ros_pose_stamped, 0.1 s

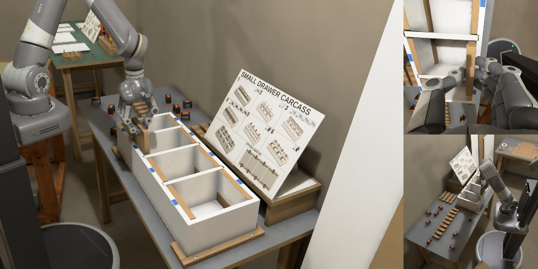R 287 -316 224, 3 -3 -100, -95 30 -4, 14, tips 0 -20 176, 30 16 178, 0 17 178, -30 17 178. Base. Camera -378 -1221 835, 64 58 -50, 69 -72 5
pose: {position: {x: 0.2873, y: -0.3161, z: 0.2243}, orientation: {x: -0.593, y: 0.805, z: -0.022, w: 0.001}}
gripper: {position: 0.0137}
thumb: {thumb_x: 0.0000, thumb_y: -0.0204, thumb_z: 0.1758}
index: {index_x: 0.0303, index_y: 0.0165, index_z: 0.1779}
middle: {middle_x: 0.0000, middle_y: 0.0166, middle_z: 0.1782}
ring: {ring_x: -0.0303, ring_y: 0.0171, ring_z: 0.1781}
base: {forward: 0.0000, left: 0.0000, turn_left: 0.000}

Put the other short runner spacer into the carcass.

pose: {position: {x: 0.2874, y: -0.3160, z: 0.2172}, orientation: {x: -0.593, y: 0.805, z: -0.020, w: 0.005}}
gripper: {position: 0.0006}
thumb: {thumb_x: 0.0000, thumb_y: -0.0139, thumb_z: 0.1735}
index: {index_x: 0.0303, index_y: 0.0118, index_z: 0.1761}
middle: {middle_x: 0.0000, middle_y: 0.0108, middle_z: 0.1760}
ring: {ring_x: -0.0303, ring_y: 0.0141, ring_z: 0.1771}
base: {forward: -0.0001, left: 0.0000, turn_left: 0.000}
